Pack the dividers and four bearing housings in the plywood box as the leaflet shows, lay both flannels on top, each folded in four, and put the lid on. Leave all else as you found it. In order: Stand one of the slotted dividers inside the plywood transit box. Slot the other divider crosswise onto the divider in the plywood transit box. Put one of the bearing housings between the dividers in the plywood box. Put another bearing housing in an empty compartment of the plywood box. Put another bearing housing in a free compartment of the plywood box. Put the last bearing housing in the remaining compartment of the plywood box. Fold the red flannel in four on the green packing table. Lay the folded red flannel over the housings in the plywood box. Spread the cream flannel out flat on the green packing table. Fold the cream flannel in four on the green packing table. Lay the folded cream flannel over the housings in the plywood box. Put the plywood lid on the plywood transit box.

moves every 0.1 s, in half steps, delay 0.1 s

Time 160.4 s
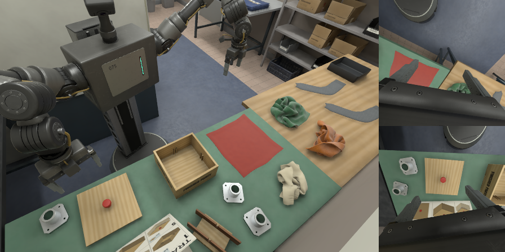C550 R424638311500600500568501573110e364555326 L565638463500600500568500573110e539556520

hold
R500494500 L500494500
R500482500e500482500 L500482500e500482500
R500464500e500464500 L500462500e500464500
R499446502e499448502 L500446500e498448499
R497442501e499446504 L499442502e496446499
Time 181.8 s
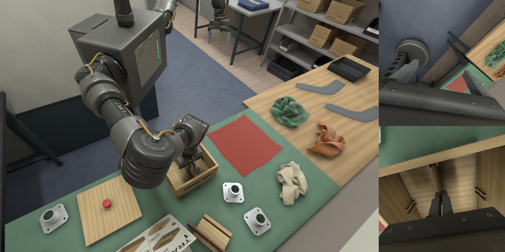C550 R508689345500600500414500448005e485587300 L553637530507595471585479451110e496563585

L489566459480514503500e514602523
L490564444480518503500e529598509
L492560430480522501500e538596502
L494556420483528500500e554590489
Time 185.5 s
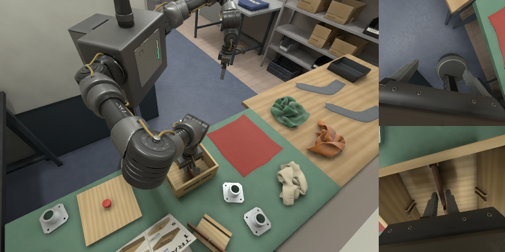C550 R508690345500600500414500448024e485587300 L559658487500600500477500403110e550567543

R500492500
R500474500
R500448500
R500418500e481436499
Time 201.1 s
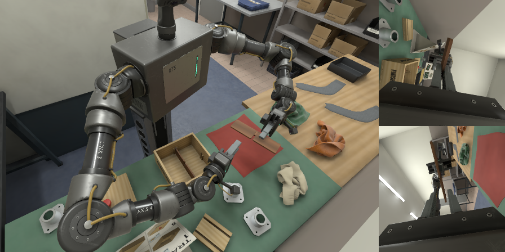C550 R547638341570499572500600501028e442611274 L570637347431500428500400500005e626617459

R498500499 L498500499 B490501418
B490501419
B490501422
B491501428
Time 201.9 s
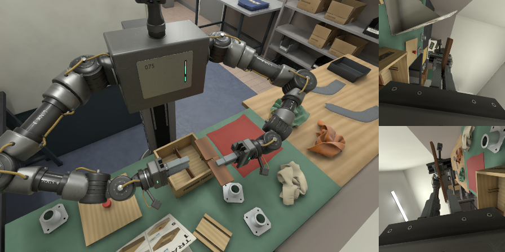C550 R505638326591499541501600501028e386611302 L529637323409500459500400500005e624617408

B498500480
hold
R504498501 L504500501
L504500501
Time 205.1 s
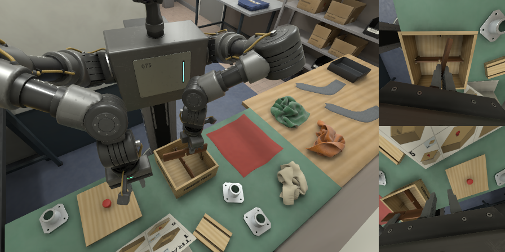C550 R467641305500600500407500464028e412543315 L511662352499600499532499405005e562556358

hold
hold
hold
hold
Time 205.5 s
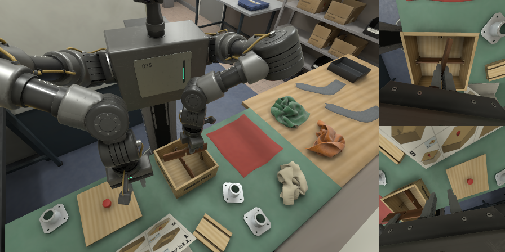C550 R468641305500600500407500464028e412543315 L511662353500600500533500406005e561556357

hold
L499514502500498500500
L499530504500496500500e491520490
L498546506500488500500e490532483
L497548503500482500500
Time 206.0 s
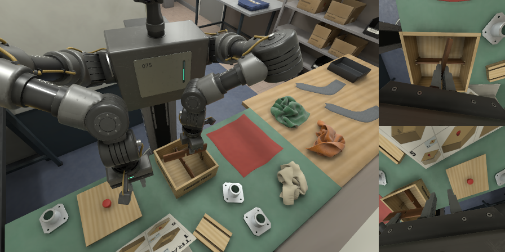C550 R468641305500600500407500464028e412543315 L511666353500600500534500406005e559559356

L498546506500472500500
L497542507500468500500
L498536506498476499500
L499534504
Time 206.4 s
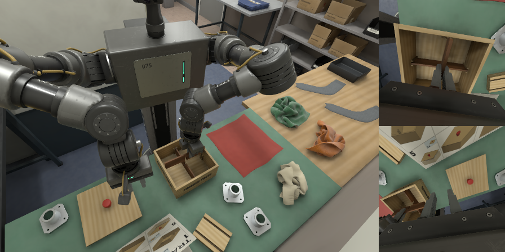C550 R468641305500600500407500464028e412543315 L510674354500600501550500414005e558567353

L500534500500496500500
L500538500
L500546500
L500552500
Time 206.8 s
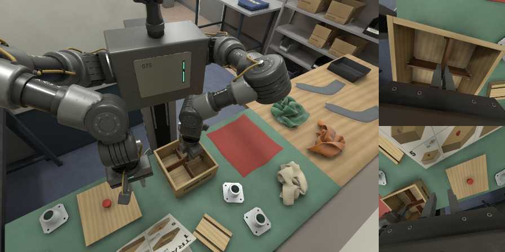C550 R468641305500600500407500464028e412543315 L510681354501600501553500415005e557574350

L499546502
L500534500e494526493
L500518500
hold
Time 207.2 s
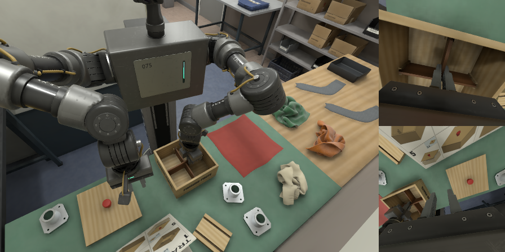C550 R468641305500600500407500464028e412543315 L510689354501600500553500415005e556580349

hold
hold
L500500500500500500519
hold
hold
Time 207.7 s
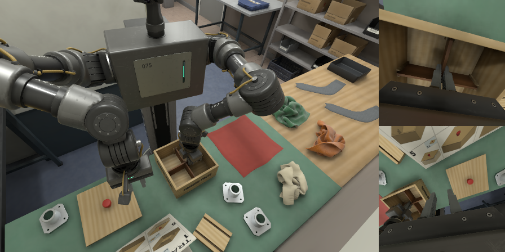C550 R468641305500600500407500464028e412543315 L510690354500600500553500415011e556580349

hold
hold
hold
L499490502
L499470502
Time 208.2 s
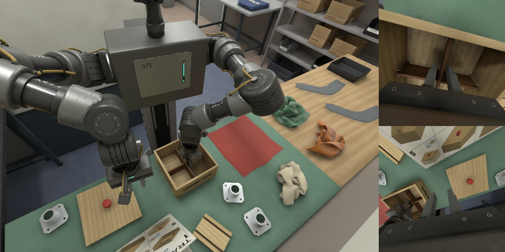C550 R468641305500600500407500464028e412543315 L510689354500600500553500415024e556580349

L500440500
L503408499
L515400484500504500540e528410533
L537416461500510500540e545424538
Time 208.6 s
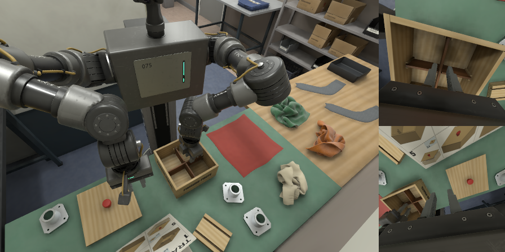C550 R468641305500600500407500464028e412543315 L511675353500600500552500415024e559567353

L559448433500514500540e557454534
L578476415500518500534e560480527
R503500499 L584496409500520500500
L589506409500520500500
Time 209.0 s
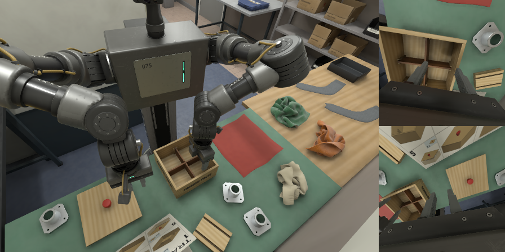C550 R468641305500600500407500464028e412543315 L524668339500600500543500410072e569561358

L589512413500520500500
L592514416500520500500
L592518421498522499500e537534504
L599522421498522499500e532542500
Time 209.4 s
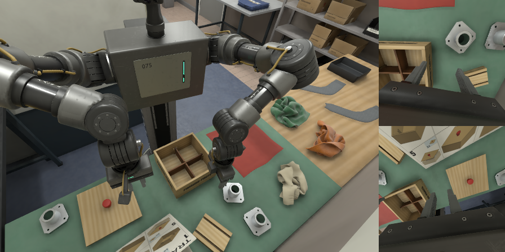C550 R468641305500600500407500464028e412543315 L540671323500600500531501405072e577566360

L598526423498522499500e531552498
L598526423498520499500e524556495
L596526422498520499500e513560490
L594524422500520500500e498562484
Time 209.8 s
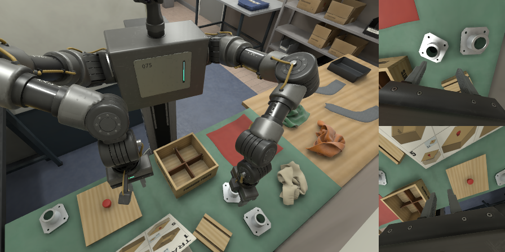C550 R468641305500600500407500464028e412543315 L559676309500600500518500402072e582576359

L589522424500520500500e481562477
L578518430498518499500e471562475
L562516443499514497500e465554475
L544510460499510497500e465542479
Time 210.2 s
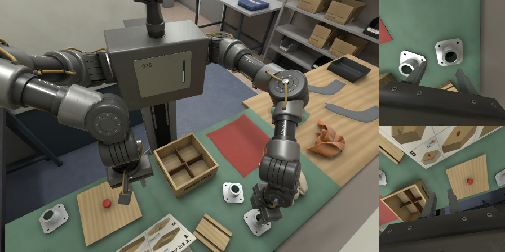C550 R468641305500600500407500464028e412543315 L574679296499600500506500400072e578587355

L523504475e472526484
hold
L501500496
hold
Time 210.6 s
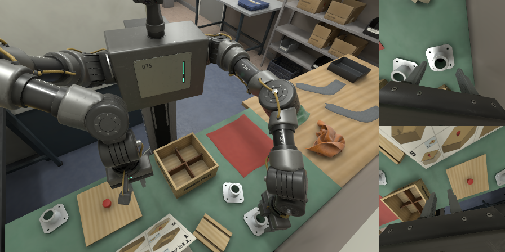C550 R468641305500600500407500464028e412543315 L578680293500600500504500400072e574590353

hold
hold
L497514501
L499530504
L498548506
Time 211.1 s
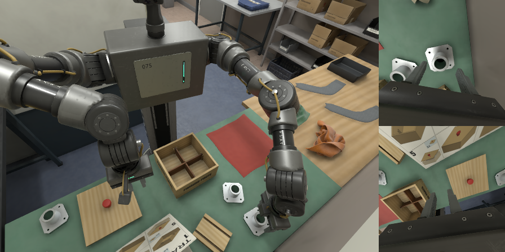C550 R468641305500600500407500464028e412543315 L577681293500600500504500400072e574591353

L500554504
L499550504
L499536504
hold
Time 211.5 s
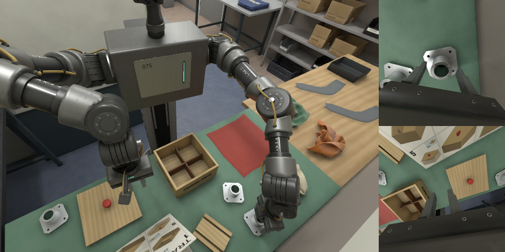C550 R468641305500600500407500464028e412543315 L577691294500600500504500400072e574598352

L499506502
hold
hold
L500500500500502500460
L500500500500502500460
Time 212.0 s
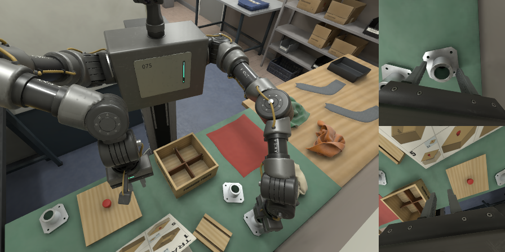C550 R468641305500600500407500464028e412543315 L577692294500600500504500400072e574599352

L500500500500500500460
L500498500500500500460
L499500502500500500460
L500498500500500500490
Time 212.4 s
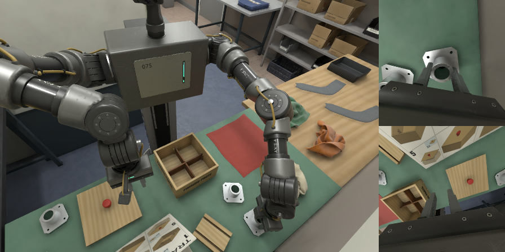C550 R468641305500600500407500464028e412543315 L577692294500600500503500400044e574599352

L500496500500500500490
L500478500500500500490
L493458506
L471438523500498500500
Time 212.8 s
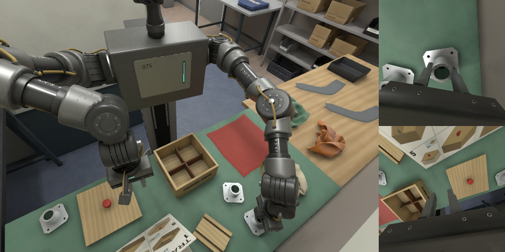C550 R468641305500600500407500464028e412543315 L577690294500600500503500400044e574598353

L447428545
L427424563500498500500
L421428572500496500500
L415436576
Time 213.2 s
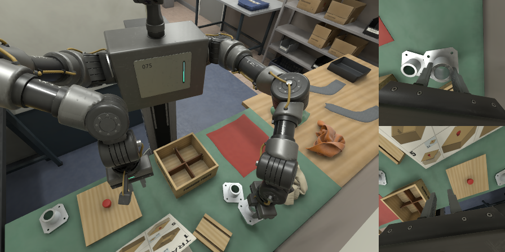C550 R468641305500600500407500464028e412543315 L566676304501600500505500400044e584584358

L414440580501496503500e523442524
L413446581e508446516
L414452586502496501500e505450515
L413464588500496500500e491458507
